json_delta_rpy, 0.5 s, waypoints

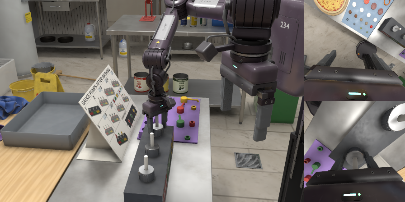R 437 -246 940, 0 0 -100, 92 40 0, 60. L 456 343 1297, 0 0 -100, 0 -100 0, 110. Base. Camera 774 817 1601, -26 -86 -44, -96 29 -2

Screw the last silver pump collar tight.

{"right": {"position": {"x": 0.4, "y": 0.3, "z": -0.5}, "rotation": {"roll": 0.1, "pitch": -0.1, "yaw": -6.8}, "grip": 0.38}, "left": {"position": {"x": 0.3, "y": 0.2, "z": -0.1}}, "base": {"forward": 0.0, "left": -0.1, "turn_left": 0.0}}
